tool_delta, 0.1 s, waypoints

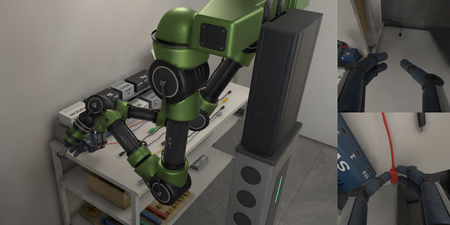R -284 921 1247, -11 99 -1, 63 6 -77, 10, tips 0 -14 144, 12 14 146, -12 14 146. L -329 793 1011, -35 90 25, -58 0 -82, 24, tips 0 21 145, 12 -20 147, -12 -20 147. Base. Camera 1764, 2 51 86, 100 -3 0

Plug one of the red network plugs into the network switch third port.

R556490462499503555490t500518492i500486495m500487495 L500499500500500498499t500500500i500500500m500500500 B500500500
